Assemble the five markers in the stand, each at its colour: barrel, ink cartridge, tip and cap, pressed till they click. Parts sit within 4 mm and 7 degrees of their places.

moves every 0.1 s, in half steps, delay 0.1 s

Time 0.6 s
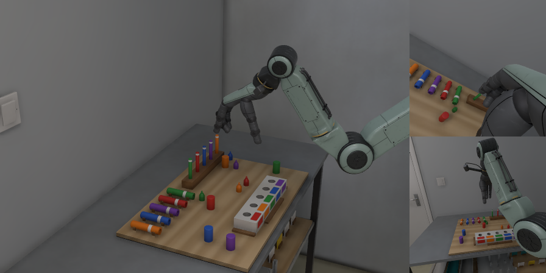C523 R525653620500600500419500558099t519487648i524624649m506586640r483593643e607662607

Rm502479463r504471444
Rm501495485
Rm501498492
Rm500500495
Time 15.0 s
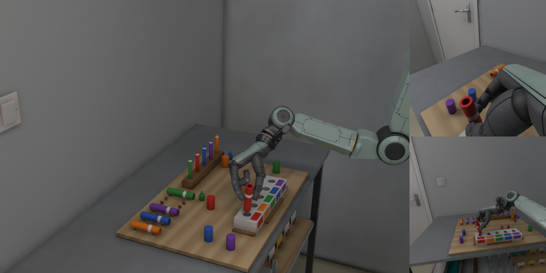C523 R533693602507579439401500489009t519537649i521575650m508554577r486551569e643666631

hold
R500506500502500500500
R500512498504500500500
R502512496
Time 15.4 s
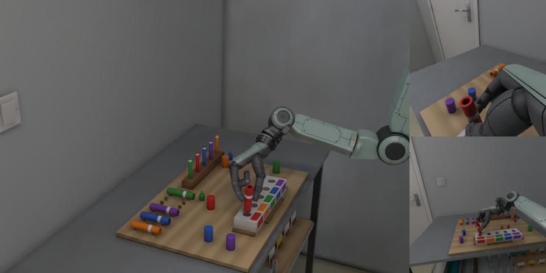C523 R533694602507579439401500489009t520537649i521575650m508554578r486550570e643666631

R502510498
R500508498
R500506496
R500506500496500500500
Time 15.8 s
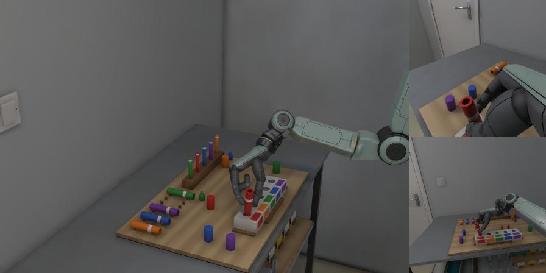C523 R533697601507580440401500489009t520537649i521575650m508554578r486550570e643666631

R500508506490500500500
R498512512480500499500
R499518518472500497500
R497522520472500495500t501506498
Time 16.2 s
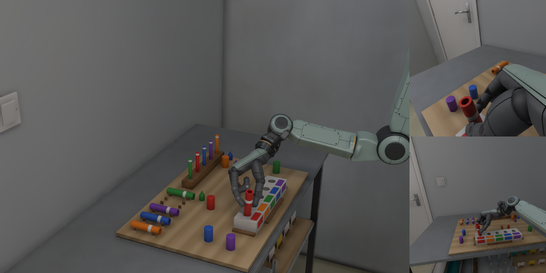C523 R533699602507572431401499489009t520537649i521575650m508554578r486550570e643666632

R497526516476500497500t501508498i501494498r500501499
R498524508486500498500t501509498i501492498m500500499
R500520502t501509498i502491498r500501498
R502510500t500508498i501492498m500500498
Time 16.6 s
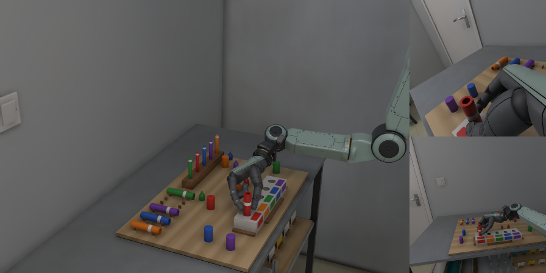C523 R533703604509561421401500489008t520538648i521575650m509554577r486551569e641665634

R502504500502502500500t500504499i500495499m500500499
Ri500495499m500500501r500500501
R500500500r500499501
Rt501503499i501496499
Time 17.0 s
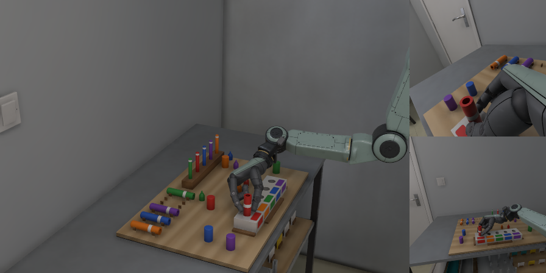C523 R533704605508562422401500490008t520537648i521575650m509554577r486551569e641665634

Rt500501500i500499500m500500499r500500499
Rt500499500i500501500
hold
Rt500499500i500501500
Rt500499500i500501500
Rt500497500i499503500
Rt500496500i499504500
Rm500500502r500499504
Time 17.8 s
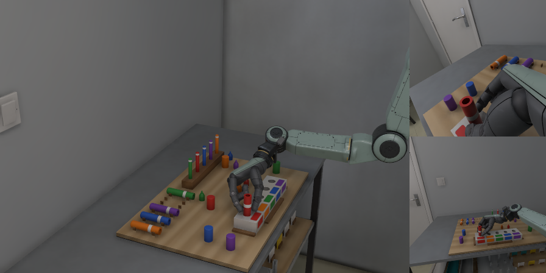C523 R533704605508562422401500490013t519534649i520578650m509554576r486551568e641665634

Rm500499509r500499506
Rm499499510r500499506
Rm499499508r500499506
R500496500m499500505r500499506
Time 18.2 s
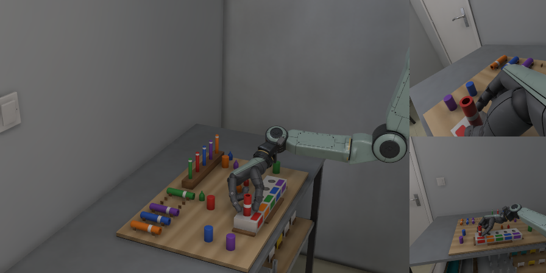C523 R533704605508562422401500490016t519532649i520581651m508552585r486550574e641665634

R500480506r500499505
R498462512m500500503
R497440516
R497424520500498500500
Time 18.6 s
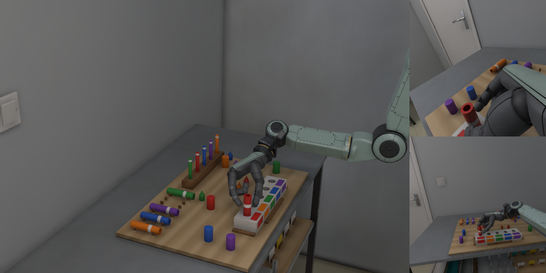C523 R533698606508562422401500490016t519532649i520581651m508552589r486549579e641665634

R491418522502496502500
R483420519506494506500
R468440509516490511500
R458468497523488517500
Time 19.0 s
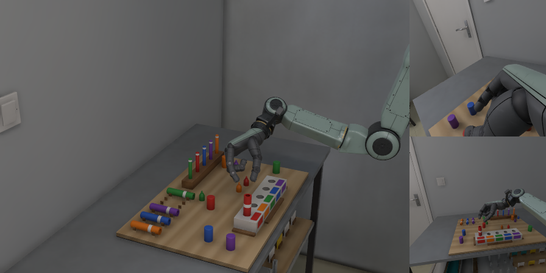C523 R530681611508566425401497487016t519532649i520581651m508552590r486549580e637664636

R454492488525486519500
R455508484525484519500
R455512484525486519500
R455514486527486521500
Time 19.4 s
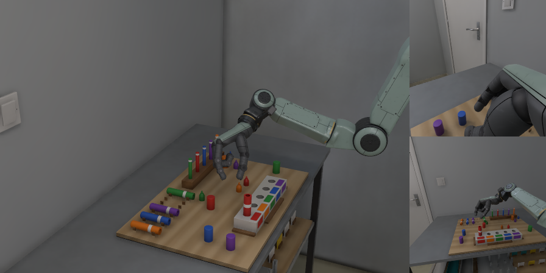C523 R520681609506580440404487474016t519532649i520581651m508552590r486549580e627661637

R455514486527486521500
R455512484525486521500
R457514483525486519500
R457514483527486519500
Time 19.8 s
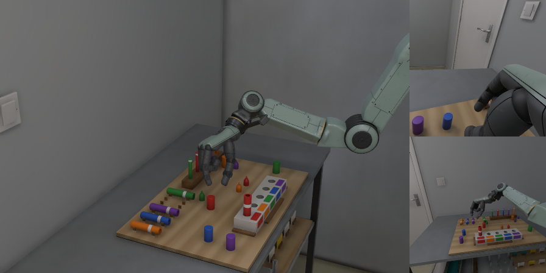C523 R509684606499591457411480460016t519532649i520581651m508552590r486549580e619659635

R457514483527488521500
R457516483525488521500
R457514483525486521500
R457514483527486521500
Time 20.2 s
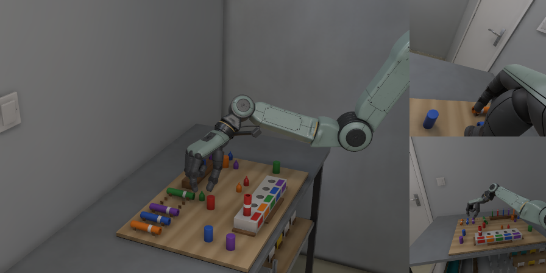C523 R499688604488596476419477446016t519532649i520581651m508552590r486549580e612656633

R457516483527486521500
R459516485525486519500
R459516485525486519500
R459518485527486521500
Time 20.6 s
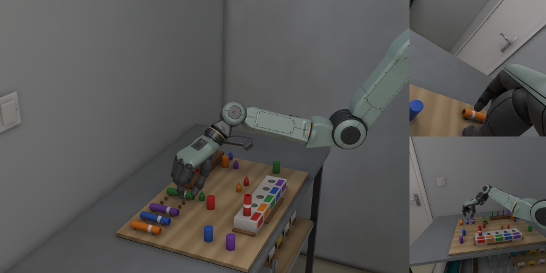C523 R489692601476597494429478433016t519532649i520581651m508552590r486549580e607652629

R457516483527486521500
R459516483525486521500
R459516483525486521500
R459518485525486519500
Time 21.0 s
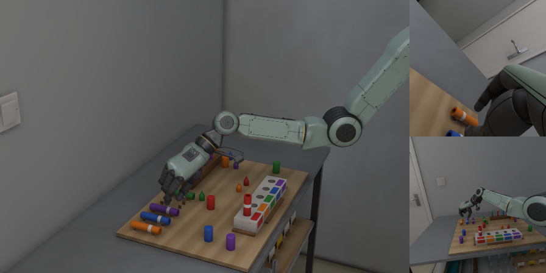C523 R479695599461592510441483421016t519532649i520581651m508552590r486549580e601649626

R457518485525486521500
R457520485525486521500
R459518485525486519500
R464516487523486517500
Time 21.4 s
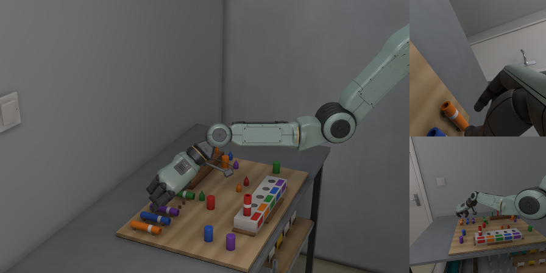C523 R468699596447582522452492413016t519532649i520581651m508552590r486549580e596645622

R472514491519490515500
R480510493512494512500
R488506496508496508500
R492502498504496504500
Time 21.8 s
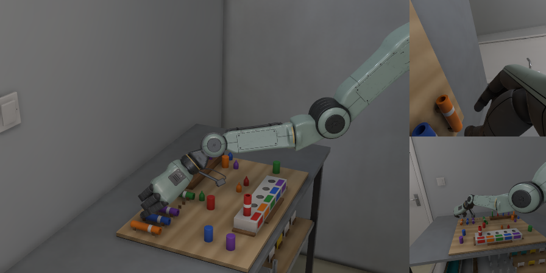C523 R462702594437573528458499409016t519532649i520581651m508552590r486549580e590640619

hold
R500500500500500500500
hold
hold
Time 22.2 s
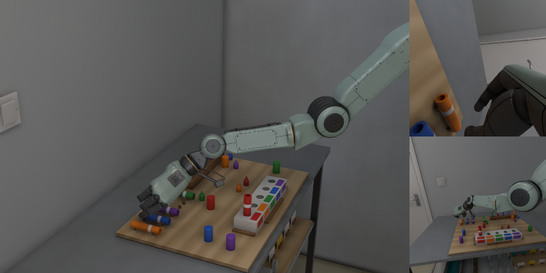C523 R461702594436572528459500409016t519532649i520581651m508552590r486549580e589639619

R500518502
R500538502
R498550500
R498550500
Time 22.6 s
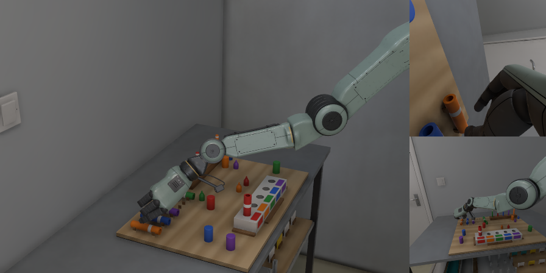C523 R461707594436572528459500409016t519532649i520581651m508552590r486549580e588637619

R500540500
R502526500
R502512502
hold
